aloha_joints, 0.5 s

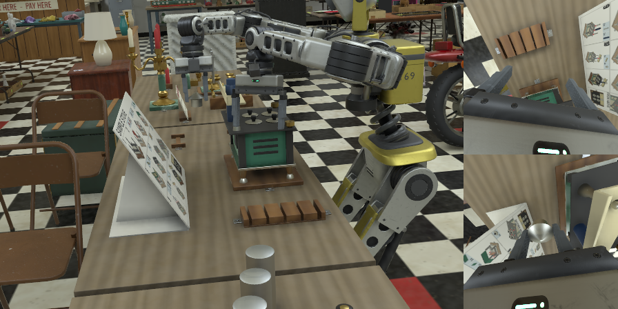R joints 106 21 -96 72 -69 87 -39, 522 -65 229, 0 18 -98, -100 0 0, 46. L joints 112 56 -97 120 -82 100 -57, 381 242 219, 9 15 -98, 87 -50 0, 109. Torso joints 355. Base. Camera 575 1597 596, -9 -94 -32, -99 11 -6
[1.963, 0.981, -1.685, 2.094, -1.425, 1.746, -1.002, 0.99, 1.856, 0.366, -1.681, 1.250, -1.203, 1.513, -0.686, 0.42, 0.355, 0.000, 0.000, 0.000]

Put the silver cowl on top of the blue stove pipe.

[1.964, 0.982, -1.685, 2.095, -1.425, 1.746, -1.002, 1.00, 2.038, 0.291, -1.564, 1.318, -1.081, 1.655, -0.475, 0.33, 0.356, 0.000, 0.000, 0.000]
